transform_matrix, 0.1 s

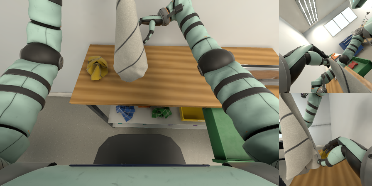R 548 -2 1056, -71 42 -56, 39 90 18, 32, tips 12 17 105, 18 62 105, 3 62 105. L 474 32 1253, -29 -59 -75, 16 75 -65, 0, tips 12 -36 105, 20 -43 106, 3 -38 105. Base. Head 0 55. Camera 127 0 1355, 47 0 -88, 0 -100 0
right matrix: -0.583 0.392 -0.711 0.548 0.095 0.903 0.420 -0.002 0.807 0.177 -0.564 1.056; gripper: 0.032; thumb: 0.012 0.017 0.105; index: 0.018 0.062 0.105; middle: 0.003 0.062 0.105
left matrix: -0.944 0.159 -0.291 0.474 0.307 0.746 -0.591 0.032 0.123 -0.647 -0.752 1.253; gripper: 0.000; thumb: 0.012 -0.036 0.105; index: 0.020 -0.043 0.106; middle: 0.003 -0.038 0.105
base: 0.000 0.000 0.000
head: 0.001 0.959

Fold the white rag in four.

right matrix: -0.589 0.395 -0.705 0.548 0.098 0.901 0.423 0.000 0.802 0.180 -0.569 1.057; gripper: 0.031; middle: 0.003 0.061 0.105
left matrix: -0.943 0.159 -0.291 0.474 0.308 0.746 -0.591 0.032 0.123 -0.647 -0.752 1.253; thumb: 0.015 -0.061 0.095; index: 0.016 -0.028 0.099; middle: 0.004 -0.032 0.101
head: -0.001 0.959
